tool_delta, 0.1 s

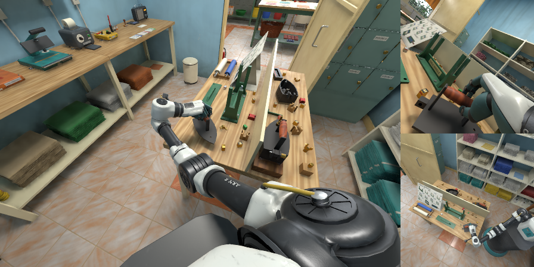R 31 500 550, 55 82 16, 79 -57 24, 22, tips 14 26 125, 24 62 126, 6 63 124, -9 40 59, -21 40 54. Base. Head -29 47. Camera 613, 1 75 66, 100 -1 0

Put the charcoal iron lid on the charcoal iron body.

R512520461500504494485t503525492i498488496m500492496r500501498l500501498 B500500500
